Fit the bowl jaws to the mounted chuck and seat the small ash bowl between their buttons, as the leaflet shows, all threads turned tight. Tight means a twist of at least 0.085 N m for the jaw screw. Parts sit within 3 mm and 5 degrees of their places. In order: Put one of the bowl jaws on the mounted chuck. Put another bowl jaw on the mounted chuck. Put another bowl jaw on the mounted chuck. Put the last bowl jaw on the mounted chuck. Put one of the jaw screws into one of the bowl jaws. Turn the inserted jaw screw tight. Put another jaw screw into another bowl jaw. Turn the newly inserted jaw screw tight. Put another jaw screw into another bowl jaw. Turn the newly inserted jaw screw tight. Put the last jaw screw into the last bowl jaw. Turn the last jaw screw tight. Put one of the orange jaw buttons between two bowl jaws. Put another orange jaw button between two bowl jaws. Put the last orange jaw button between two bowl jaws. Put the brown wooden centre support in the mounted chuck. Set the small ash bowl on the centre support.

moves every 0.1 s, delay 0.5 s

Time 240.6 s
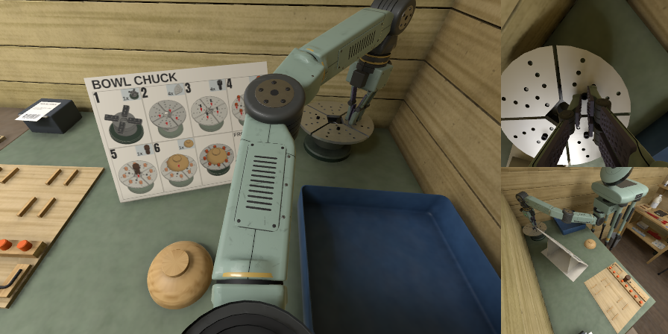C545 R570586392500600500551500414008e506547332 E498545

R501500502501550500500
R501500502501542500500
R501500501500537500500
R501500501500530500500
R501500501500521500500
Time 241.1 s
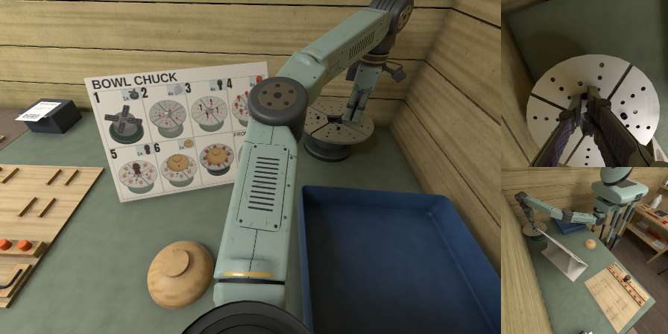C545 R570586393500600499453500412008e508549332 E498545

R500501501500512500500
R500501501500507500500
R500500500500497500500
hold
hold
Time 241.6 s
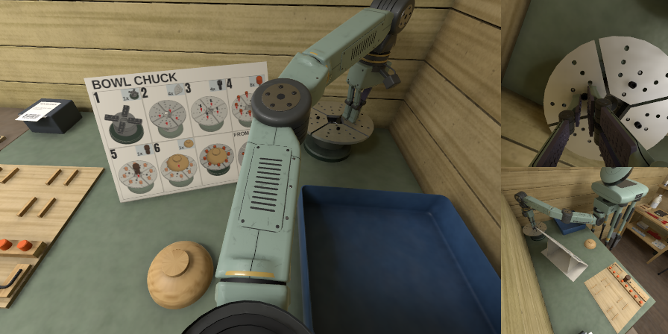C545 R571586394500600500407500462008e509549332 E498545

hold
hold
R500500502500508500500
R500500503501514500500
R500500503501511500500
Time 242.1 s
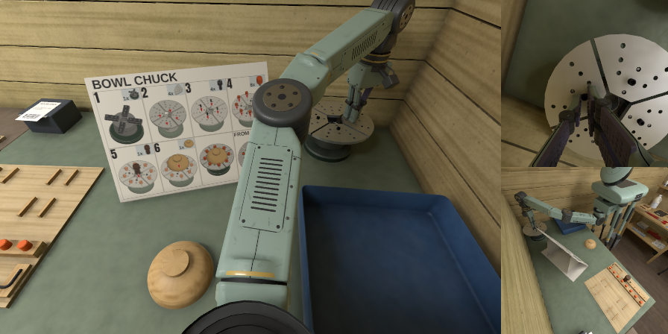C545 R571586394500600499406500465008e509549332 E498545

hold
hold
R500500502501504500500
R500500501501508500500
R500500501501507500500
hold
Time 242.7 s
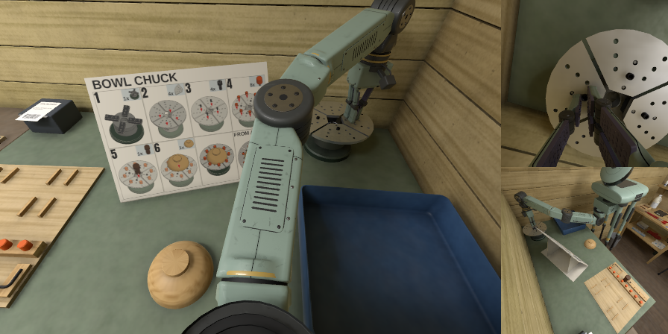C545 R571586394500600499402500479008e510550332 E498545

hold
R500500500500500500500
hold
hold
hold
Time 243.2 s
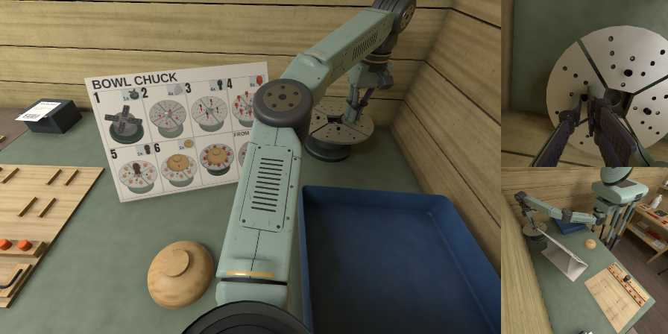C545 R571586393500600500401500487008e510550332 E498545

R500500500500500500510
R500500500500500500508
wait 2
R500500500500499500500
R499500501501483500500
R497500503501462500500
R497500502500450500500
R498500499500447500500
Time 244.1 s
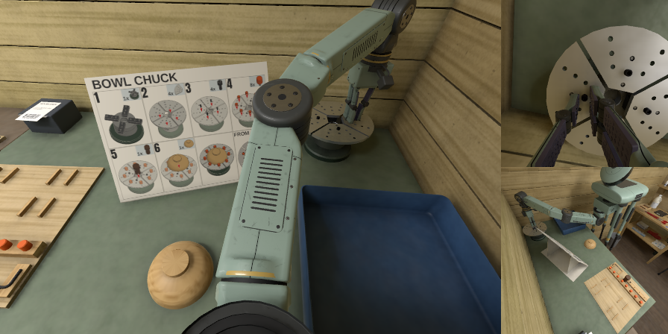C545 R571586393500600500401500487016e510550332 E498545

R499500498500447500500
R498500498500449500500
R499500498500467500500
R500500499500487500500
hold
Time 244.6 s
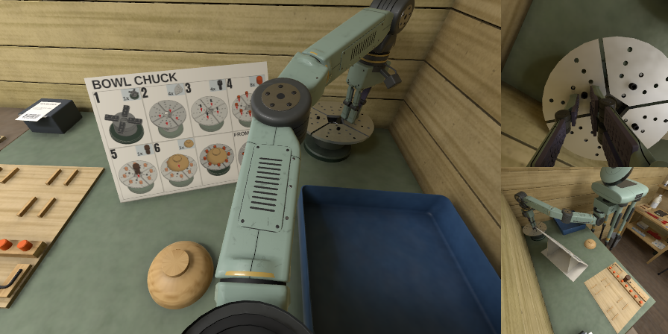C545 R570586394500600500417500444016e509549332 E498545

hold
R499500500500500499484
R499499500500501499500
R500499500500506500500
R501500500500511500500
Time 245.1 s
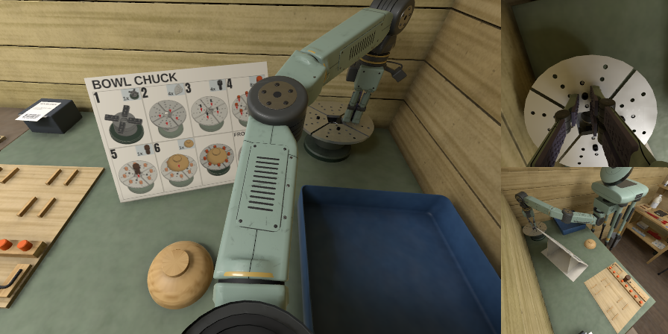C545 R570586393500600500473500404016e507548332 E498545

R501500501500512500500
R500500501500512500500
R500500501500512500500
R500500501500512500500
R501500500500512500500
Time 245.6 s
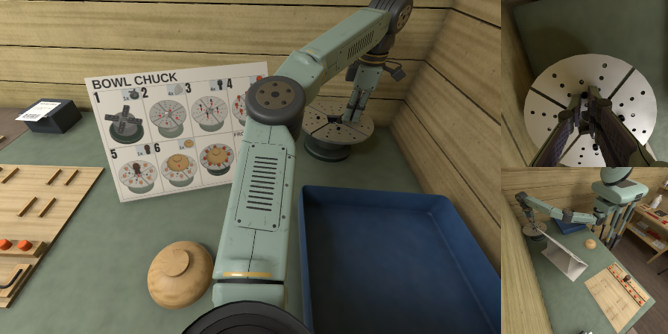C545 R570586393500600500470500405010e507548332 E498545

R501500500500511500500
R500500500500512500500
R500500500500512500500
R500500500500511500500
R500500500500511500500
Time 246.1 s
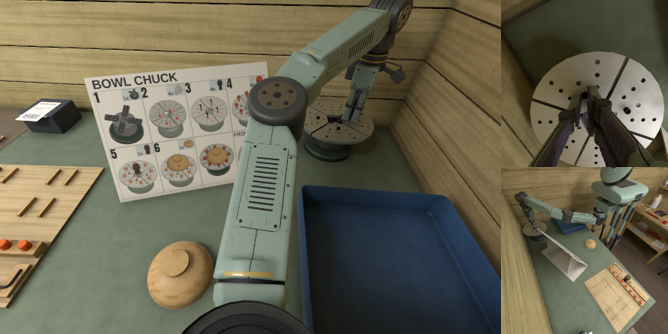C545 R570586393500600500449500414009e507549332 E498545

R500500500500512500500
R500500500500512500500
R500500500500511500500
R500500500500511500500
R500500500500512500500
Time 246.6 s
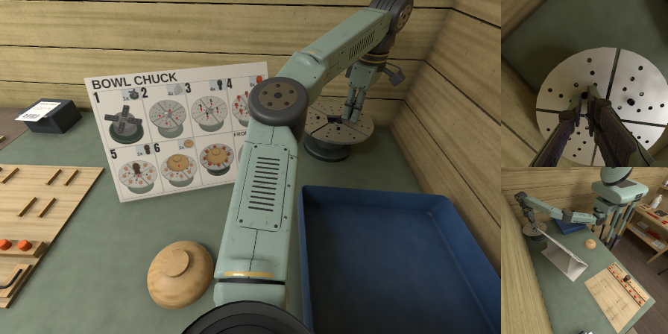C545 R570586394500600500432500427008e508549332 E498545

R500500500500512501500
R500500500500498500500
hold
hold
hold
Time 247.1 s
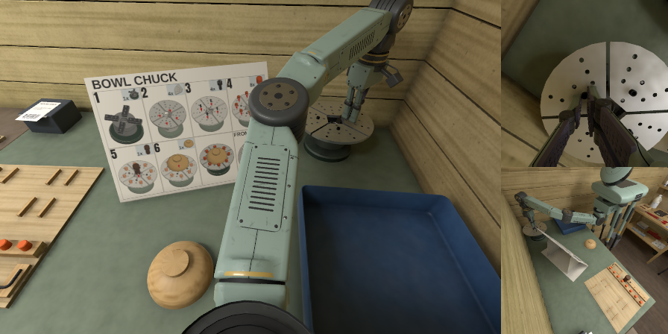C545 R570586394501600500418501443008e508549332 E498545

hold
R501500500500508500500
R502500500499515501500
R502500500499512501500
R501500499
hold
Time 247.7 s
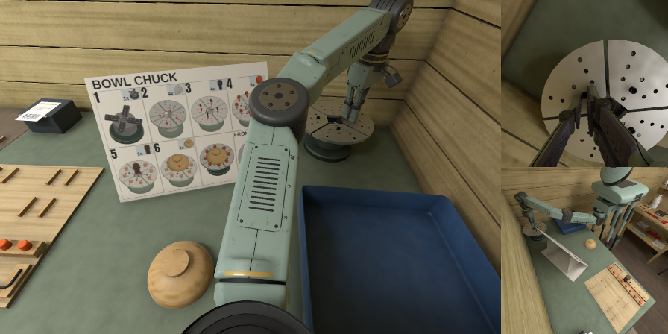C545 R570586394501600500416501445008e508549332 E498545

hold
R500500500500500500500
hold
hold
hold
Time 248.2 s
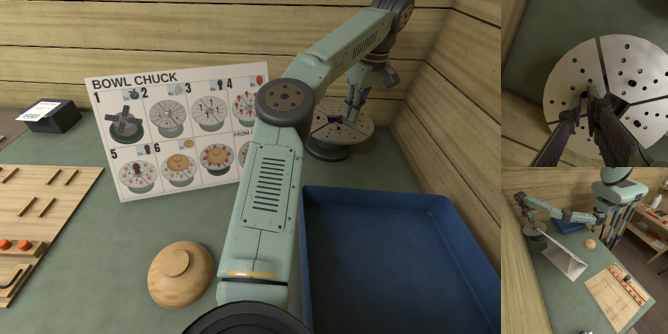C545 R571586394499600500409499458008e510549332 E498545

R500500500500500500510
R500500500500500500509
hold
R500500500
R500497500
R501491499
R497487497500500499500
R487486493500498499500
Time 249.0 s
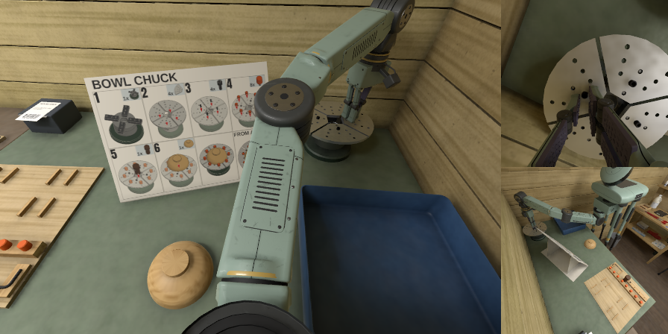C545 R571586394499600500409499458016e510549332 E498545

R472486489500496500507
R458487483500493500500
R448488478500491500500
R443489476499491500500
R441490475499491500500
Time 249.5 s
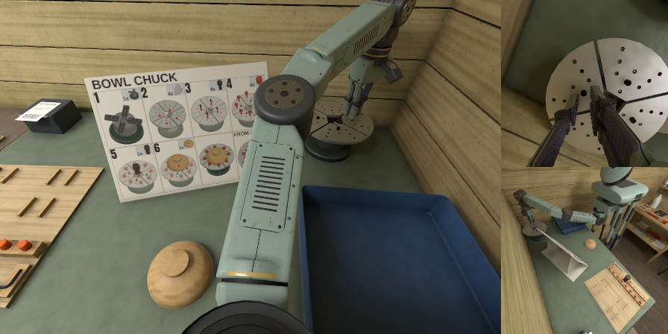C545 R569582393500600500410500457017e510548332 E498545

R441491475499490500500
R439491474498490500500
R439492474498490500500
R439493474499490500500
R440493474499490500500
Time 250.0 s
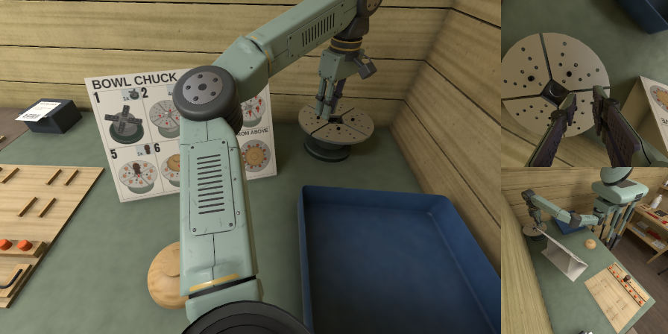C545 R545575383500600501417501445024e481544330 E498545

R440493475499490501500e455491459
R441494475498490501500e460488455
R440495474498490500500e462495455
R439495474499490500500
R439495475499490500500
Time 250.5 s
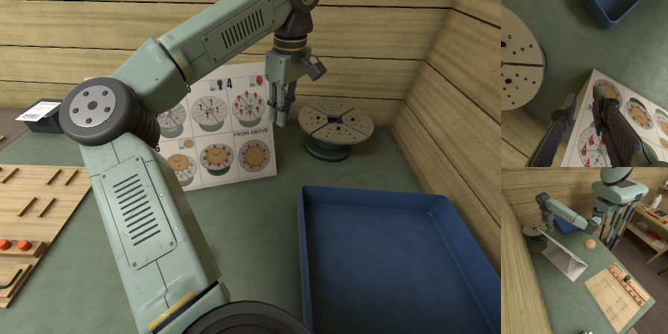C545 R512571369500600501428501430024e449542317 E498545

R439495474499490500500e474493448
R439496474499490500500e479491446
R441496475499490501500e482500453
R441497475499491501500e485505457
R440498475499491500500e491494452
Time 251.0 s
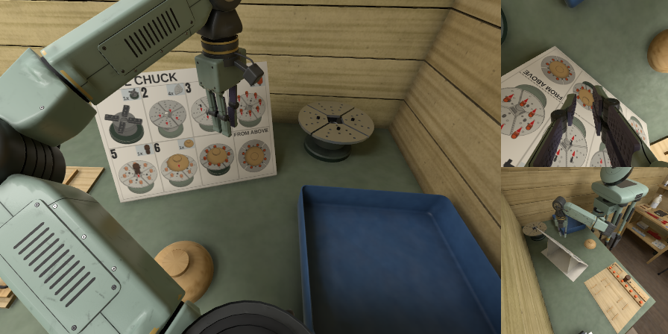C545 R480568355500600501442501418024e427540293 E498545

R440497475500490500500e494495454
R439497474500489501500e495501461
R441499475499490501500e495507468
R441500475499490501500e499500469
R440500475500490501500e503494469
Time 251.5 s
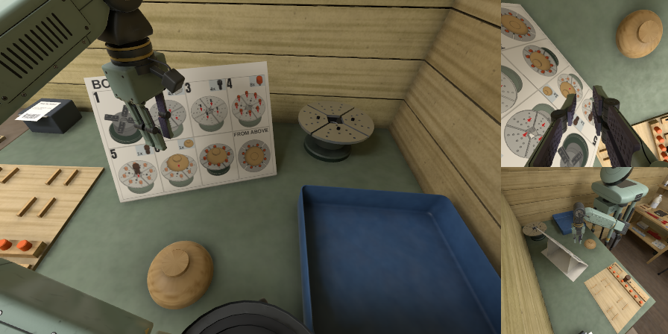C545 R448566341500600500458500409024e415540267 E498545

R440500475500490501500e504495474
R440501475500490500500e501501482
R440502475500491500500e499504487
R439503475500490501500
R440504475500490501500
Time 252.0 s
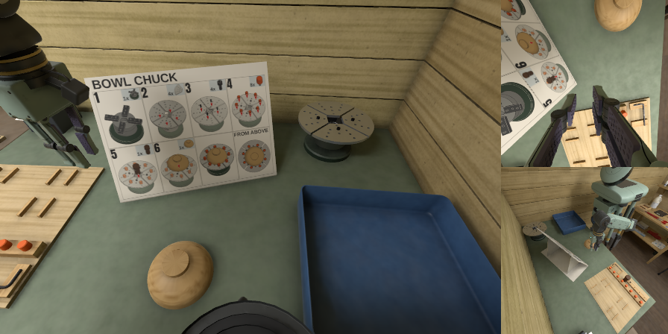C545 R415565327500600500476500403024e413540246 E498545

R441506475500490501500
R440508475499490501500
R440510476499490501500
R442512477500491502500
R443517477500491502500
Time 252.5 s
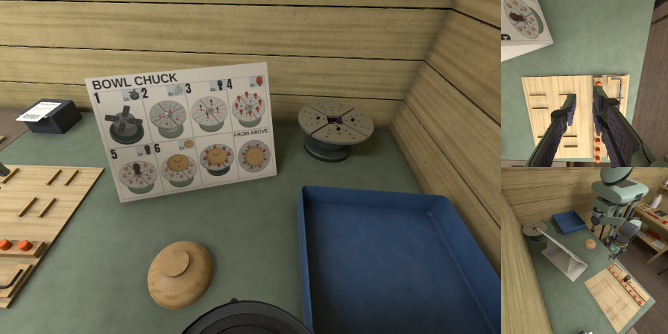C545 R383566313501600500494500400024e413540236 E498545

R447524479500491501500
R458533484499493501500
R474543491499496502500
R489546497
R496545500
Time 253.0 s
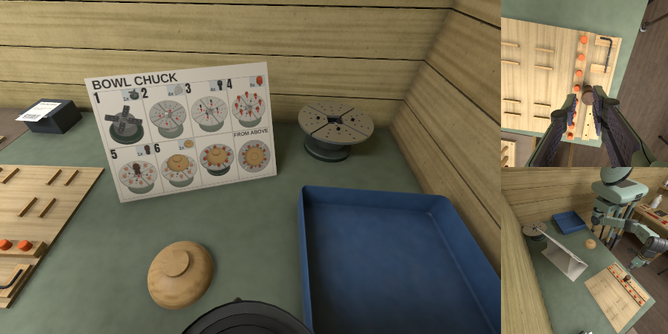C545 R351571299501600500513500401024e412543240 E498545

R499537502
R500526501
R500516501
R500508500
R500504500
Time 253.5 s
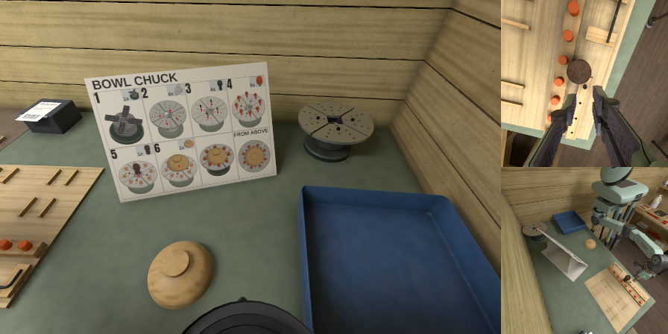C545 R335592292500600500521499402024e408552245 E498545

hold
hold
R500504500500506500500
R501508499501511500493
R501510499501509500500
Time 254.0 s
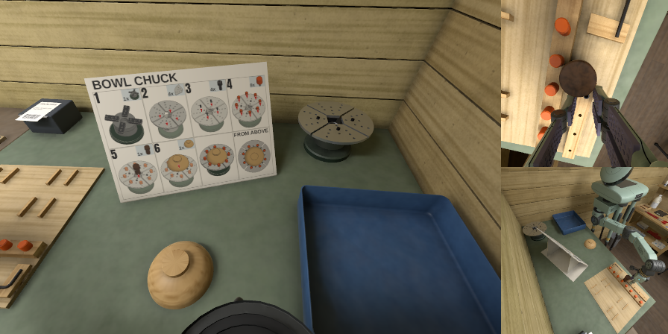C545 R335602293500600500521500402024e407559241 E498545

R500508500500505500500
R500506500
R500503500
hold
R500500500500500500483
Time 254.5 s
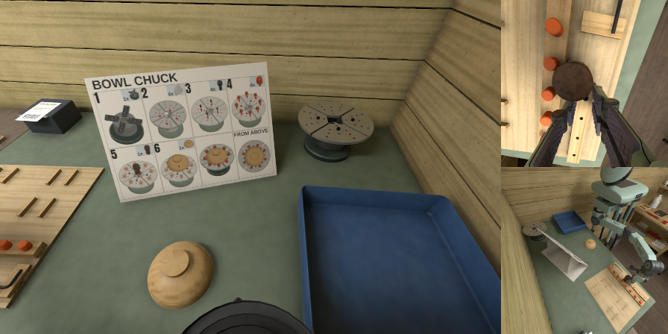C545 R335605292500600500511500401021e407560240 E498545

hold
hold
hold
hold
hold
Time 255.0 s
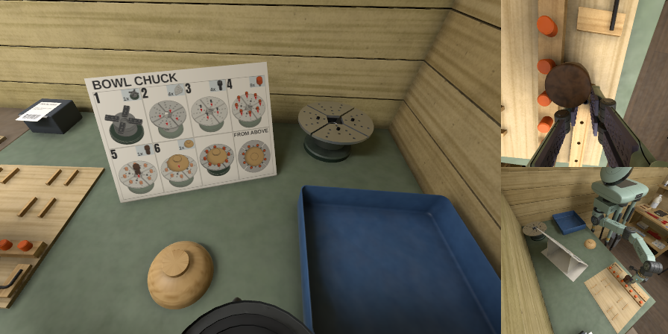C545 R335607292500600500509500400017e407561239 E498545

hold
hold
R500499500
R500492500
R500485500
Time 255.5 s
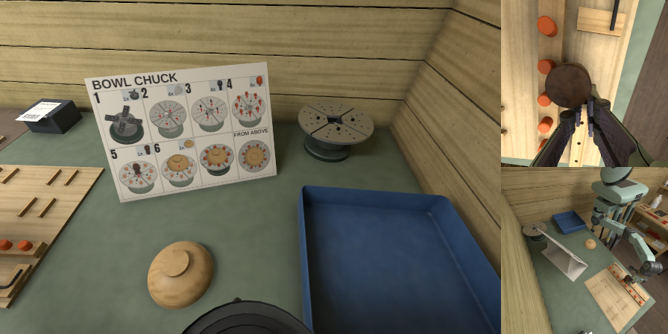C545 R335607292500600500509500400007e407561239 E498545

R500481500
R500481500
R500476500
R501471499
R505462497500499500500
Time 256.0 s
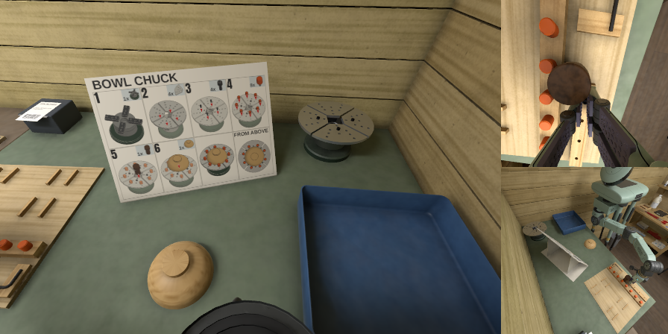C545 R335603292500600500509500400006e407559240 E498545

R511456496500497500500
R522456496500494500500
R533462498500491499500
R541471501500489499500
R547479505500488499500
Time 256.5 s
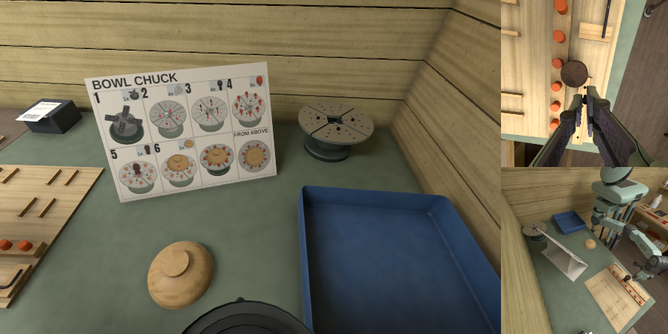C545 R336591292500600500509500400006e408554243 E498545

R550487510500487499500
R550493514500487498500
R549497518500487498500
R548501522500487498500
R548505525500487499500e500502499
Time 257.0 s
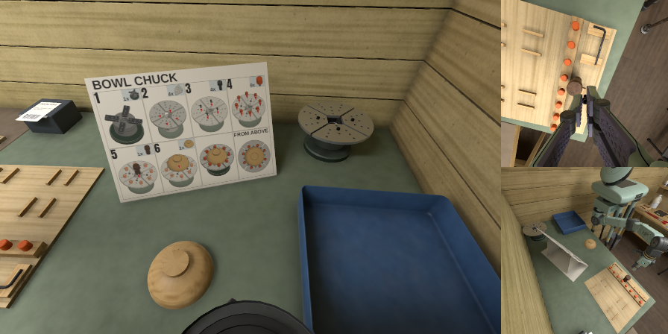C545 R352571292499600500524500403006e412544234 E498545

R546508527500488499500e498504504
R543511529501490499500
R540514530501490499500
R533517527500492499500
R526518523500494499500
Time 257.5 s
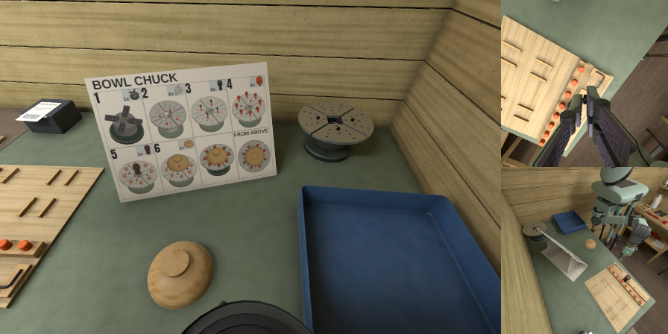C545 R378568301499600499546500411006e415540225 E498545

R516516515501496499500
R508513509
R503508504
hold
hold
